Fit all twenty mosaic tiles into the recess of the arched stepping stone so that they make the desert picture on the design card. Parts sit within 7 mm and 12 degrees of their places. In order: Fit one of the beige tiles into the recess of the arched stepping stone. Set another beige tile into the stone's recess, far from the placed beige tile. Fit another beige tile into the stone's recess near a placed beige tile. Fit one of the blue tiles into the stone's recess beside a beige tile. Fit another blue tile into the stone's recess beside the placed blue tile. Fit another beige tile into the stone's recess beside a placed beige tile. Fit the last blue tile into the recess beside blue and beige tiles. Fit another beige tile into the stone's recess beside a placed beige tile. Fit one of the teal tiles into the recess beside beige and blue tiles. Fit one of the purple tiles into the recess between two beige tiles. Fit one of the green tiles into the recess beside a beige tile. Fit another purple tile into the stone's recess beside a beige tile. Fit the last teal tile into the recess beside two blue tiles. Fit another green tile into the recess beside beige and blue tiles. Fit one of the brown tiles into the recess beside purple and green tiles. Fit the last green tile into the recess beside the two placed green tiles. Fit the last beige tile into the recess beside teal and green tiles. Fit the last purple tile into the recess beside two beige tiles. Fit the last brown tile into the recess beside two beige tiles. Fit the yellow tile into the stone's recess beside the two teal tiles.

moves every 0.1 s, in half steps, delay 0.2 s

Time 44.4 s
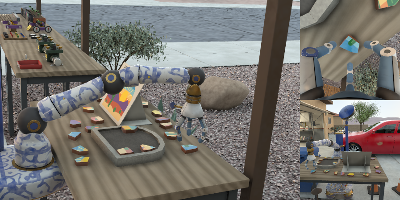C517 R550665652500600500587500549078t500453646i541524647m459523646e469613650

R500510500t500505500i496498500m504498500
R500522500
R498534501501500498500t500505500i496497500m504498500
R498538501t500505500i496497500m504498500
R500536500t500505500i496497500m504498500
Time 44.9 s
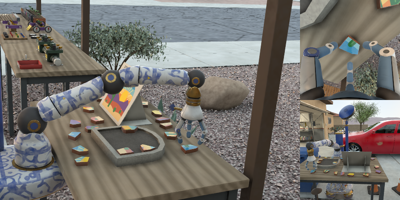C517 R550669652500600500587500549070t500458646i537522647m463522647e468612652

R501530502t500505500i495498500m504497500
R500520500t500505500i495498500m504497500e499506513
R500510500t500505500i495498500m504497500
R500504500t500505500i495497500m504498500
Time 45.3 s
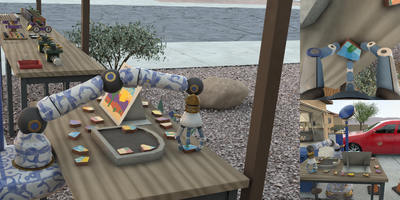C517 R550675652501600501587499549058t500464646i532519647m467519647e468613654

Rt500505500i495497500m505498500
Rt500505500i495497500m504498500
Rt500501500i499499500m501500500
Rt500506498i491494497m509495497
Rt500513495i483490492m517490493
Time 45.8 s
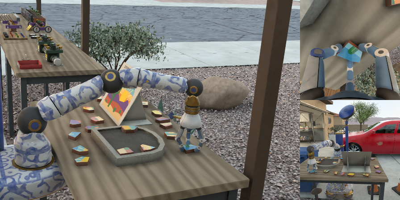C517 R550676652501600501587499549049t500469647i528517647m471517647e468613655

Rt500518493i477487489m523487490
hold
R500498500t500516494
R500496500m521488491
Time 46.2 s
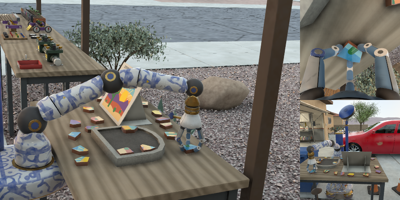C517 R550676652501600501587499549045t500471646i527515646m472516646e468613655

R500490500
R500476500
R498462501
R494446502500494500500
R488440503500488500500
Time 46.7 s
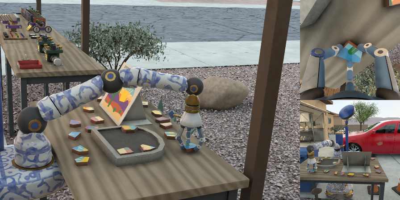C517 R550673652501600501587499549045t500471646i527515646m472515646e468612654

R481448507500482500500
R476462513500476500500
R471476514500468500500
R465486516501464502500i478489491
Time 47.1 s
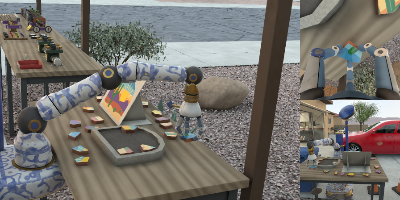C517 R547662653501600501582499558045t500471646i527515646m472515646e465606654

R461492517501462502500
R461496517500460500500
R461498517500460500500
R461498517498460501500e463472518
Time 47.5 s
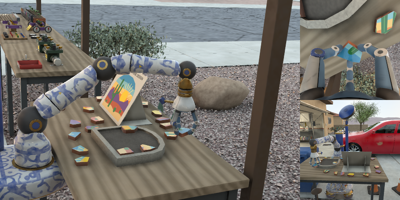C517 R540659656501600501564499577045t500471646i526515646m472515646e457598658

R463498516498460501500
R462498519500460500500
R461500517500462500500
R461500517500462500500
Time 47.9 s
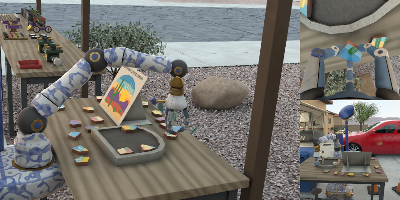C517 R532660660501600501539499592045t500471646i526515646m472515646e449591660

R463498516499460502500
R463498516499460502500
R463498518500460500500i478490491m522489491
R461498517500460500500
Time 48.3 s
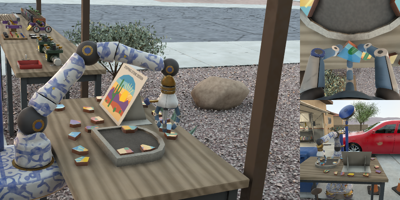C517 R524659663500600501511499599045t500471646i526515646m472515646e442585660

R461498517500460500500
R461500517501460502500e470480498
R462500519500460500500
R463498516500462500500
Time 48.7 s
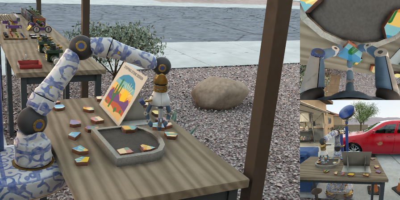C517 R516659667501600501482499598045t500472646i526515646m472516646e435580659

R463500516500462500500
R463500516501462502500
R467504515500464500500
R472506512500470500500
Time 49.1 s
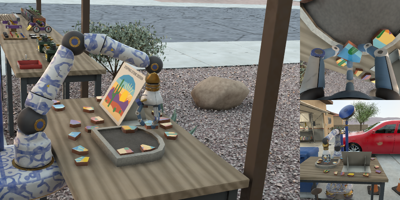C517 R508660670501600501455499589045t500472646i526515646m472516646e429576656

R478510510498476501500
R484512509501484502500
R491512505501492502500
R496508501500496500500
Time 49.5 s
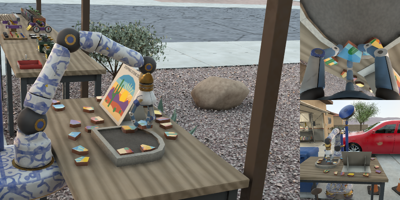C517 R502661673501600501437500578045t500472646i526515646m472516646e426574655

R500504500
hold
hold
hold
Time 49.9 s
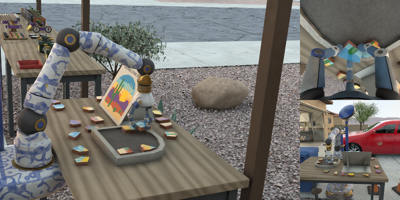C517 R501663673501600501435500576045t500472646i526515646m472516646e426574655

hold
R500502500
R499506498
R499508498
R498508499i477490490m523490491
R498514501
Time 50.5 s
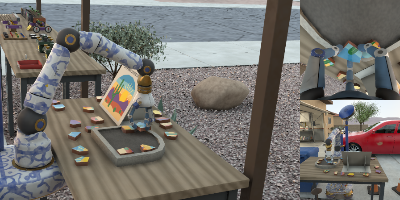C517 R501664673500600501435500576045t500472646i526515646m472516646e426575655

R500518500
R502514499
R500504500
R501500502
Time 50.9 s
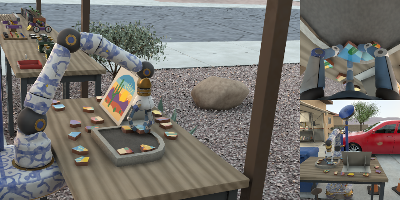C517 R501667673500600501435500576045t500472646i526516646m472516646e427575656

hold
R501500502
hold
hold
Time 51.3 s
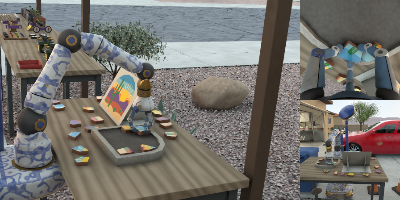C517 R501668673500600501435500576045t500472646i526516646m472516646e427575656

R500498500
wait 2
Rt500508497i488495496m512494496
R500498500t500501500i499500500m501500500
Rt500499500i501500500m499500500
R500496500t500498500i501500500m499501500
R500494500t500498500i501501500m499501500
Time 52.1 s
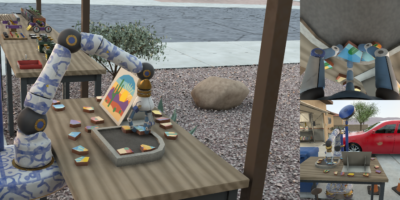C517 R501668674500600501435500576048t500471646i528517647m471517647e427575656

R500492500t500497500i502501500m498501500
R500482500t500491500i507504500m493504500
R496474501500502500500t500485500i511506500m489506500
R483474505500504500500t500482500i514508500m486508500
